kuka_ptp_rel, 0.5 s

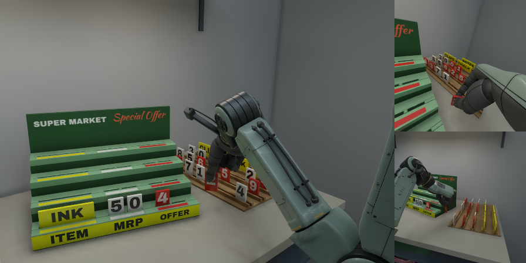R joints -26 -1 134 -34 -98 67, 524 103 90, 33 21 -92, 65 -76 6, 0, tips 19 44 148, 22 63 150, 8 53 77, -13 50 68. Torso joints 633. Base. Camera -169 424 416, 90 -35 -27, -36 -93 3

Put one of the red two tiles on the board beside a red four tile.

PTP_REL {A1 1.83, A2 -1.91, A3 3.94, A4 13.96, A5 5.54, A6 -15.44}
SET_ring({ring_x 0.0, ring_y 1.9, ring_z -0.5})
